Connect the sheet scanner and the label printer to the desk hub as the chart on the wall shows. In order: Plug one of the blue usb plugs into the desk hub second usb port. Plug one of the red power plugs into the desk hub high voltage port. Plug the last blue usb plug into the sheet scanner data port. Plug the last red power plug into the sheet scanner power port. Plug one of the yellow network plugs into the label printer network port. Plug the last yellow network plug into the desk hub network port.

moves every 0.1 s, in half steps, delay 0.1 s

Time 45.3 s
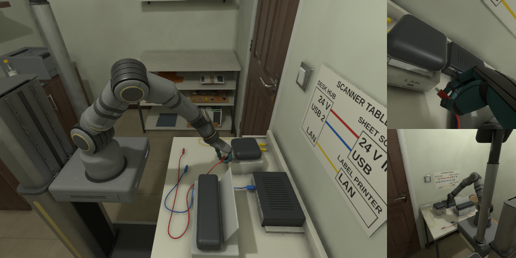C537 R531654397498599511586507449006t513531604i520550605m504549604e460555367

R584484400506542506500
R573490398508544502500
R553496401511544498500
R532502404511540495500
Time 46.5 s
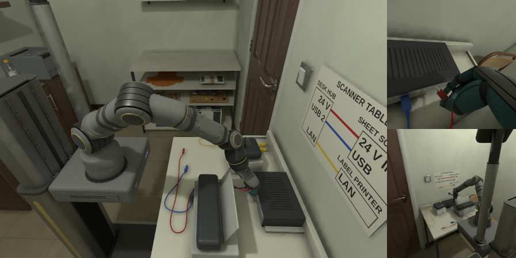C537 R546656365508597524553517417006t514531604i520550605m504548604e463563357

hold
hold
R503506501496508500500
R504512502491516501500
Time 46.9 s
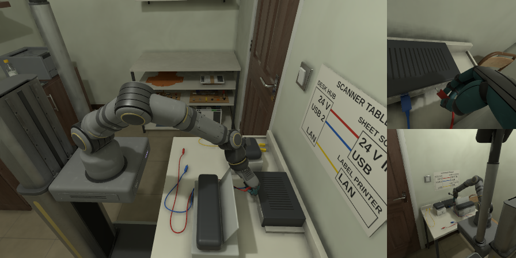C537 R546656365508597524552516416006t513531604i520550605m506549604e464563357

R507522507488526500500
R506526510486532500500
R506534510486536500500
R505536511485536498500
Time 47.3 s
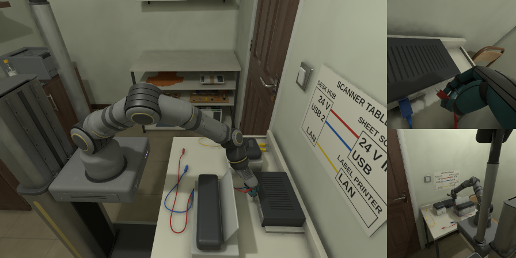C537 R547661366511598515536510407006t512531604i520549605m506549604e469568363

R505540511485536498500
R504542514485534498500
R504544514486532497500
R503542512488528496500
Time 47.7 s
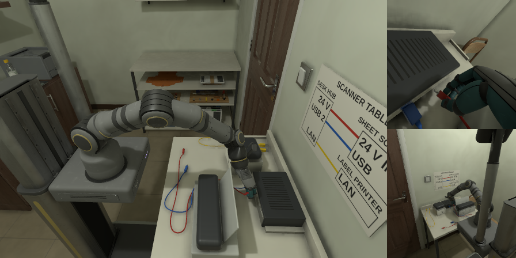C537 R548668368514599503516501401000t512537602i519545603m506547603e475576370

R503534508492522495500t503514494i499494498m499494498
R501524506493514497500t503510495
R501512502496508498500t501492504i501504502m500503503
Rt501495504i501500502m500499503
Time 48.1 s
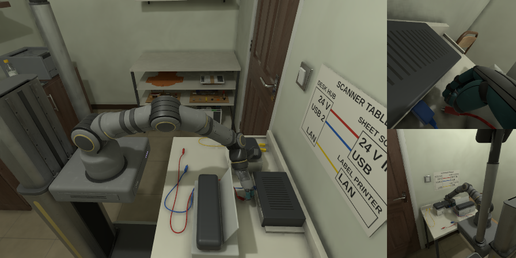C537 R549673369516599497505496400000t512539601i519545604m505546603e478582374

Rt501497503m500498502
Rt500501501i500496500m500495500
R500500496t501505498i499497499m500497498 B500501500
R500500488t501513495i498493498m500494497 B500504500
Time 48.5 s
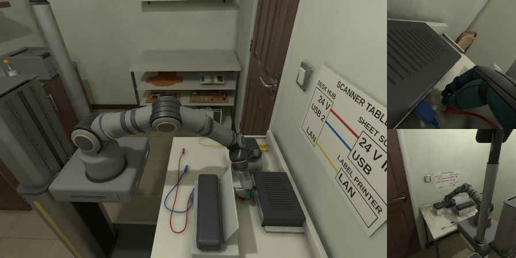C537 R549673369517599497505496400000t513536605i520544605m505544605e478582374

R499498479t502519491i497491496m499491495 B500508501
R497498473t501510497i499495498m500496498 B500512501
R497498469t500502500i500499499m500499500 B501513501
R496500467 B501513501
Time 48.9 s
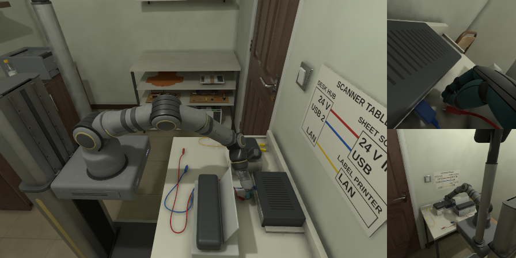C537 R549673369517599497505496400000t513538604i520544605m505543605e478582376

R497500469500502500500t500502499m500499500 B500511502
R497498476 B500509501
R499498487 B500506501
R499498494m499499499
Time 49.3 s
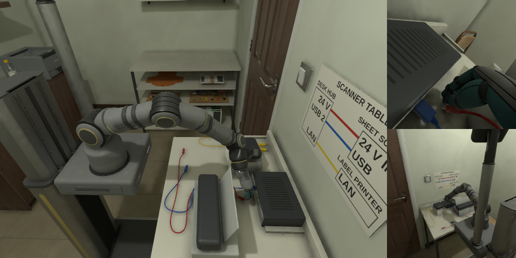C537 R549673369517599497504496400000t513538604i520544605m505544605e478581378

R496500498 B502500500
R489498497 B505499500
R485500498 B508500500
R479500501 B510500500
